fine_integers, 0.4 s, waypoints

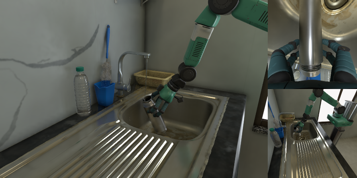R 672 9 782, 58 16 -80, -50 85 -19, 57, tips 19 -41 146, 18 32 146, -18 31 146, -18 -39 146. Camera 306 794 1191, 48 -81 -33, -86 -51 0
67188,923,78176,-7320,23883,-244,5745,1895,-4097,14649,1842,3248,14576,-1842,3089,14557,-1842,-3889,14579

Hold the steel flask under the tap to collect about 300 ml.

67136,910,78336,-7342,23902,-290,4293,1864,-1341,13984,2042,-952,12776,-1642,-911,12857,-1642,809,12780
